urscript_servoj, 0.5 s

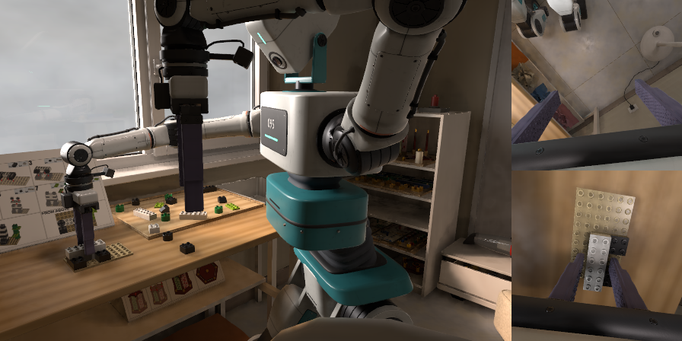R joints 82 23 -89 53 86 -84 2, 609 -215 43, 0 0 -100, -47 88 0, 44. L joints -18 132 41 114 -47 87 -135, 355 260 317, 0 0 -100, 0 100 0, 128. Torso joints 309. Base. Camera 393 811 467, -24 -95 -22, -97 25 0
servoj([1.4371, 0.4072, -1.5569, 0.9240, 1.4948, -1.4655, 0.0282]) # right
rq_move(168) # right
servoj([-0.3179, 2.3064, 0.7236, 1.9878, -0.8266, 1.5245, -2.3562]) # left
rq_move(0) # left
set_torso([0.309])
set_base([0.000, 0.000, 0.0000])

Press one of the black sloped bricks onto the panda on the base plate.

servoj([1.5154, 0.5828, -1.5605, 1.1366, 1.5337, -1.5321, 0.0863]) # right
servoj([-0.3172, 2.3066, 0.7241, 1.9871, -0.8257, 1.5259, -2.3565]) # left
